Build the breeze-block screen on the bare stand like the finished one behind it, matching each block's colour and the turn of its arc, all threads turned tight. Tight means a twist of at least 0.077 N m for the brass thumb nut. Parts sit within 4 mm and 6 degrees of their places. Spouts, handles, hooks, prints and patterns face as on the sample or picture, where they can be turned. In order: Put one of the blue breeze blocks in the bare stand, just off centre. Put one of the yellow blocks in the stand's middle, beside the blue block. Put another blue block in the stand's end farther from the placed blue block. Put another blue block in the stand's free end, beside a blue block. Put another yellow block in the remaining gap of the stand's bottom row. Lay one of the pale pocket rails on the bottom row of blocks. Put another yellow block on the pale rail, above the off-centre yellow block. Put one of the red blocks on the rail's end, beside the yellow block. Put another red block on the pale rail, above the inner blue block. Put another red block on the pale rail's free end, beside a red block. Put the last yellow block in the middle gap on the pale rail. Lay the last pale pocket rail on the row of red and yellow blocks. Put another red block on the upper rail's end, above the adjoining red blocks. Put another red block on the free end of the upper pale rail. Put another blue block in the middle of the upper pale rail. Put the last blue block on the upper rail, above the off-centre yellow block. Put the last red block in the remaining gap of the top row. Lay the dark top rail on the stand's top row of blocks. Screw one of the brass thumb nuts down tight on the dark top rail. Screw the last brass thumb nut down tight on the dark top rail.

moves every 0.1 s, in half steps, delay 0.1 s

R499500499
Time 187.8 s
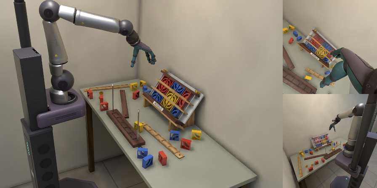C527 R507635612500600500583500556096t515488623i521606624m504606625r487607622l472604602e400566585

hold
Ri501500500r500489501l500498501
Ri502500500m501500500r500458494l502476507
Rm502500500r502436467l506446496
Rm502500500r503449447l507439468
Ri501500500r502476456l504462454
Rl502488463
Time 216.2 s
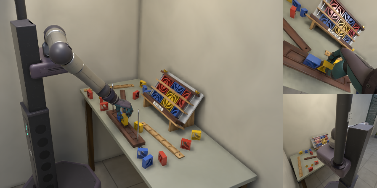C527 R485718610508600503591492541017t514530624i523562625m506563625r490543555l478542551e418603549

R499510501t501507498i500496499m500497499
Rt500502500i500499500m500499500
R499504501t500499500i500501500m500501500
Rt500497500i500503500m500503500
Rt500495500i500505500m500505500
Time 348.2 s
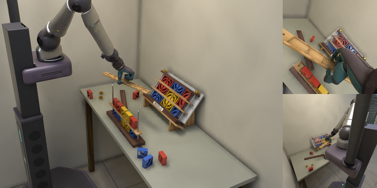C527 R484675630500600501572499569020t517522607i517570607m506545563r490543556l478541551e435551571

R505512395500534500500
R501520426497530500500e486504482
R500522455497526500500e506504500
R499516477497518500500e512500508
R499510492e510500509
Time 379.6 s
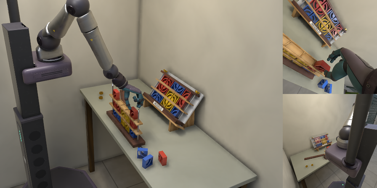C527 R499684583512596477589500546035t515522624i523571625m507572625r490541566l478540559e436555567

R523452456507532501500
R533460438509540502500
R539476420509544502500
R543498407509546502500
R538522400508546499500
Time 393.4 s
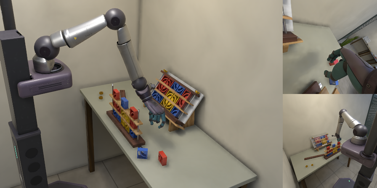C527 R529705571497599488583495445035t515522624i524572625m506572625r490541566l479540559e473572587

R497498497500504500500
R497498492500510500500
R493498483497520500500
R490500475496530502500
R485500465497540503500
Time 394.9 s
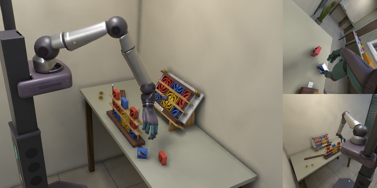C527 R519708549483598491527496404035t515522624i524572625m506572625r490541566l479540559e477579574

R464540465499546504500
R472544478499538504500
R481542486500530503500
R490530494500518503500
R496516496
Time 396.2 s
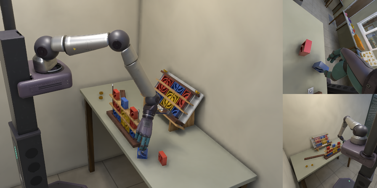C527 R512718543477597498493496400035t515522624i524572625m506572625r490541566l479540559e479592567

R496498502
hold
R497498503
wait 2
R497506500
R496514502501502499500
R496524502
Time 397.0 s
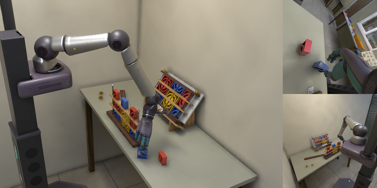C527 R512719543477597498493496400035t515522624i524572625m506572625r490541566l479540559e479592567

R497530500t500505500i500495500m500495500
R499528501
R497524500i500495500m500495500
R499514501t500504500i500495500m500495500
Rt500504500i500496500m500496500
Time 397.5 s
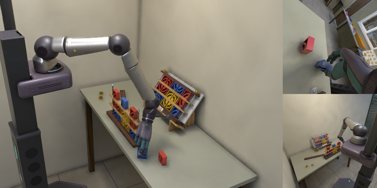C527 R512724543477597499492497400025t515526624i524567625m506567625r490541566l479540559e480597567

R497502500t500504500i500497500m500497500
Rt500502499m500499499
Rt501506498i499497499m500497498r500500498l500500498
Rt501511497i499495498m500495498r500500497
Rl500500497
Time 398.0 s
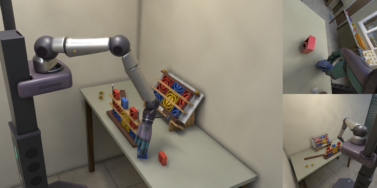C527 R512725543478597499492497400019t515529624i523563625m506563625r490541565l479540558e480598567

Rr500500497
R497492500i500495499r500500497l501501498
R497480500l501501498
R501466501500496500500r500500497l500501498
R506452502500490500500e494454513
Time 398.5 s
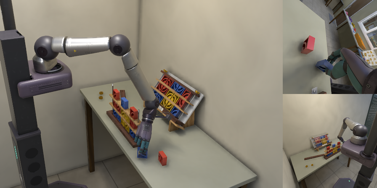C527 R512724543478597499492497400018t515530624i524563625m507563625r490541561l479541555e480597567

R515442508500478500500m499495498r500501497l500500498e493446517
R519434514500468500500
R525432523500458500500r500501497l500501498
R526430531500454500500
R525430541500452500500
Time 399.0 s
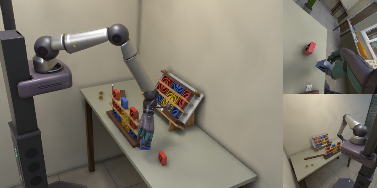C527 R516712546478597494512497401018t515530624i524563625m506563625r490541557l478541552e478586570

R523428547500450500500r500501499l500500499
R519428554500450500500
R514428560500450500500
R508428566500450500500
R504428568500450500500
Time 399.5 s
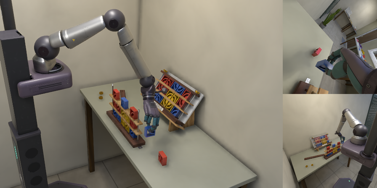C527 R521697556481597487546497411018t515530624i524563625m506563625r490542556l478542551e473571576

R500428569501450499500
R494430570501452499500
R487432569500452500500
R480434568500452500500
R471436565500450500500
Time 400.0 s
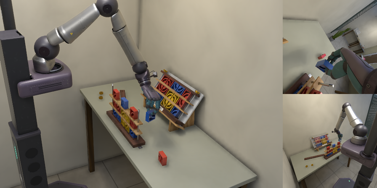C527 R521683570487597481574497433018t515530624i524563625m506563625r490542556l478542551e465557582

R466440563500450500500
R460444558500450500500
R454450555500450500500
R448456550500450500500
R442464547500450500500
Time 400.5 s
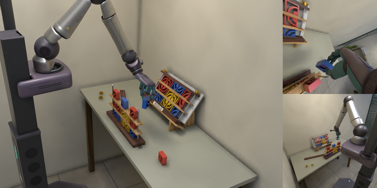C527 R514671583495597478593496464018t515530624i524563625m506563625r490542556l478542551e454544584

R440472543501450501500
R437482541501450501500
R437492535501452501500
R437504529500452500500
R442512523500452500500
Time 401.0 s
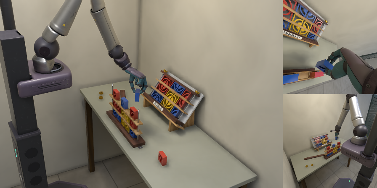C527 R502666592503597477600497499018t515530624i524563625m506563625r490542556l478542551e444536583

R447520520500450500500
R457524515503450500500
R467526511503452500500
R476524506501458501500
R486518501500466500500
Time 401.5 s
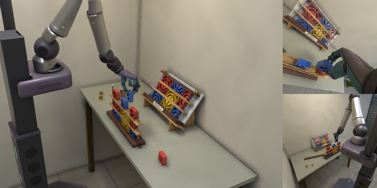C527 R493671596510597480594497533018t515530624i524563625m506563625r490542556l478542551e445537575

R492512501500476500500
hold
Rt499509498m501496499r499501500
R499500499
hold
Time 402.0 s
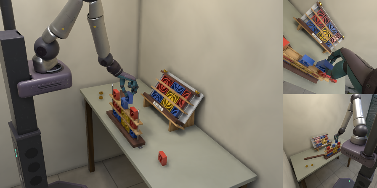C527 R492673596513597481589497546018t515530624i524563625m506563625r490543556l478542551e448539568

hold
Rt502509497i499495498m499495498
hold
hold
R499506499500500497500
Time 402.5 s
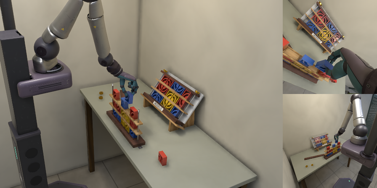C527 R492673596513597482589497546018t515530624i524563625m506563625r490543556l478542551e448539568

R499516499501502496500
R497532497501504493500
R497546497501504493500e554554487
R496558499
R499560499
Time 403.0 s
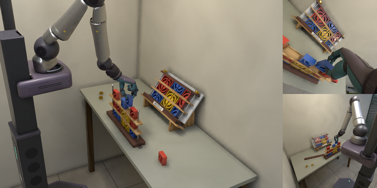C527 R492679596516597482590494544018t515530624i524563625m506563625r490543556l478542551e453544567

R499550499
R497536500
R497524500
R497516500
R499512499
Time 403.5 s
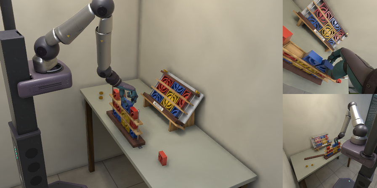C527 R492688596516597482590493544018t515530624i524563625m506563625r490543556l478542551e462554566

R499508499t501507499i499496499m500496499
Rt500502500i500499500m500499500
R499502499t500499500i500501500m500501500
Rt500497500i500503500m500503500
Rt500495500i500505500m500505500
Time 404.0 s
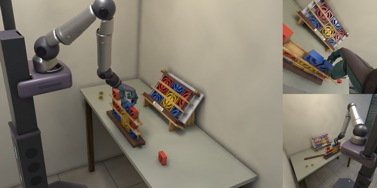C527 R492690596516597482590493544021t514528624i524564625m506564625r490543556l478542551e464556566

R497500500t500494500i500507500m500507500r500498503l501498504
Rr500499503l500499503
Rr500498506l501498506
Rl500500503
R499494499l500500503
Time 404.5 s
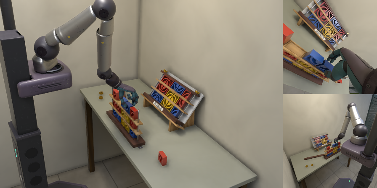C527 R492690596516597482590493544034t514522624i524571625m506572625r490541561l478540556e464557566

R499482499r500500502l500500502
R499470499r500500502
R501458499
R514454491503500500500r500500502l501500501
R537454479504502501500l501500501
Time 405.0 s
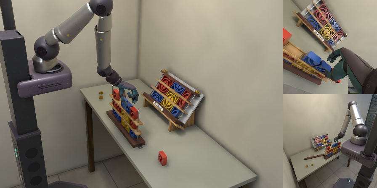C527 R492685596516597482590493544034t514522624i524571625m506572625r490541564l478539558e461553566

R566462465507502504500
R592476451509502505500e475490443
R608494438510502506500e493516427
R613512429512504508500e509540414
R607530421512504508500e518560407
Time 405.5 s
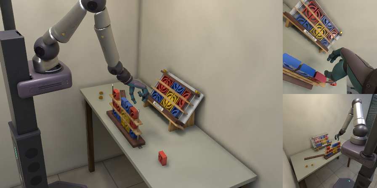C527 R508680588513598487590494542034t514522624i524571625m506572625r490541566l479539559e455548558

R595546413510504506500e521578398
R581558403509504505500e515590390
R563564396509502505500e503598385
R550566389509502502500
R540568386507502504500
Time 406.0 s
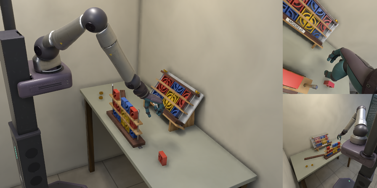C527 R526691569507600494592496540034t514522624i524571625m506572625r490541566l479539559e458563538

R536570385506502502500
R534572386506502502500
R532576392506502502500
R529578398506502502500
R525576415506502502500
